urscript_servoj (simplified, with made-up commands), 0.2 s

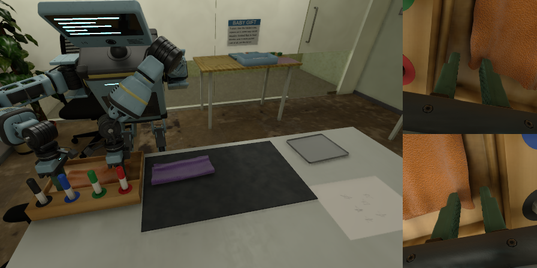R joints 119 48 -95 109 79 -81 -28, 521 -232 795, 12 -1 -99, 99 0 12, 26. L joints 151 -7 -137 89 121 -46 164, 517 -19 794, 12 0 -99, -99 -2 -12, 26. Torso joints 324. Base. Camera 1127 186 1351, -82 14 -55, 18 98 -2
right: servoj([2.0789, 0.8445, -1.6617, 1.8979, 1.3765, -1.4059, -0.4964])
right: rq_move(196)
left: servoj([2.6323, -0.1138, -2.3857, 1.5572, 2.1175, -0.7962, 2.8685])
left: rq_move(194)
set_torso([0.324])
set_base([0.000, 0.000, 0.0000])

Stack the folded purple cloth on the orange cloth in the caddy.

right: servoj([2.0960, 0.8521, -1.6478, 1.9169, 1.3945, -1.4293, -0.4904])
left: servoj([2.6565, -0.1024, -2.3688, 1.5730, 2.1255, -0.8134, 2.8681])
